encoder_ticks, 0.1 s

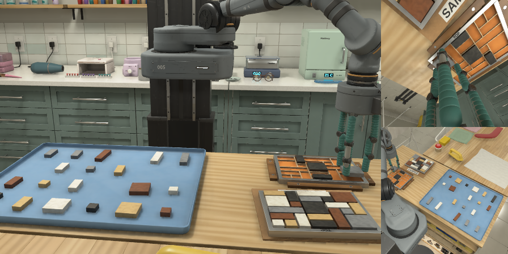R joints -75 29 67 62 -17 59 31, 442 495 44, 1 0 -100, -1 -100 0, 52. Torso joints 860. Base. Camera 1324 215 406, -95 -12 -30, -12 99 0
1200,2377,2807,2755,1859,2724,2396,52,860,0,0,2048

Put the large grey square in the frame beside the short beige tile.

1203,2373,2817,2748,1860,2720,2397,43,860,0,0,2048
